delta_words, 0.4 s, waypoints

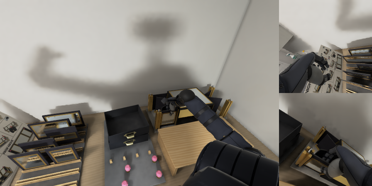R 188 544 573, -1 100 1, -16 -1 99, 16, tips 14 31 125, 24 62 125, 6 62 125, -10 41 59, -22 40 54. L -537 309 304, -5 100 2, 75 6 -66, 17, tips 15 -31 125, 24 -63 126, 6 -63 126, -10 -40 66, -22 -39 59. Base. Head -43 35. Camera 688, 0 57 82, 100 0 0

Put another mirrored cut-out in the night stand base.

R up 8 open 1t500499500i500501500m500501500r500501505l501499505 L right 0 close 1i500500500m500500500r500500500l500500500 B500500500
